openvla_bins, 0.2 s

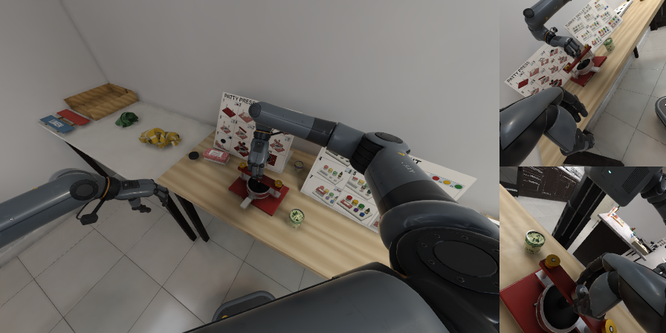R 41 24 671, 0 67 74, -33 70 -63, 24, tips 17 25 123, 25 67 125, 6 66 125, -13 40 67. L -323 133 569, 1 66 75, -82 44 -37, 34, tips 17 -22 124, 26 -72 125, 6 -72 124, -13 -40 66. Base. Camera 645, 0 -67 -74

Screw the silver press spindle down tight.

128 128 128 128 128 128 18 130 146 121 127 120 125 128 119 124 128 128 126 128 128 128 128 128 128 89 128 128 128 128 128 128 128 128 128 128 128 128 128 128 128
